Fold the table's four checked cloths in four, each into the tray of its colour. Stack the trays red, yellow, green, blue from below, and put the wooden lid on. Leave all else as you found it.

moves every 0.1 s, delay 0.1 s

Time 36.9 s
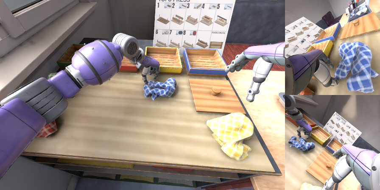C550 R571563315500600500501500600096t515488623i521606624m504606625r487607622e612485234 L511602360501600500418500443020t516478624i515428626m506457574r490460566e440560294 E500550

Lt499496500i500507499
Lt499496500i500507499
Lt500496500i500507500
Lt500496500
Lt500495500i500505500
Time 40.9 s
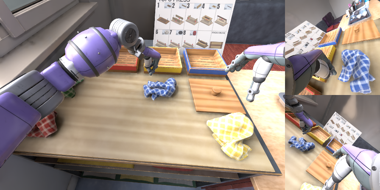C550 R571563315500600500501500600096t515488623i521606624m504606625r487607622e612485234 L511591359500600500418500443000t509450621i520457621m506455567r490458559e438556296 E500550

Lt501550503i505452505m498464554r500501504
Lt503544499i505457497m500439548r500501505
Lt505533496i504475496m501442526r500501505
Lt504519496i501485496
Lm501487499
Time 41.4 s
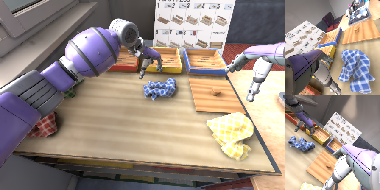C550 R571563315500600500501500600096t515488623i521606624m504606625r487607622e612485234 L511591359500600500418500443091t512506624i525399626m506401626r490460565e438556296 E500550

Lt502504499
Lm500498500
L500500500500499500500t501495501i499505501m500507500
L501500499500496500500t500490501i499511501m500513500
L501500497500491500500t501488501i499512500m500513500
L502501496500487500500t501487501i499511500m500512501
